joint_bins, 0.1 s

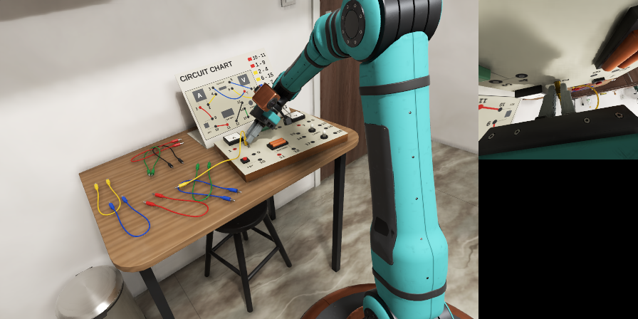R joints -3 12 110 50 79 -123, 671 196 816, -21 74 -63, -96 -27 0, 10. Base. Camera -236 316 1298, 85 -7 -52, -17 -97 -15

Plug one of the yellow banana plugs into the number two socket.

128 128 128 128 128 128 47 128 128 128
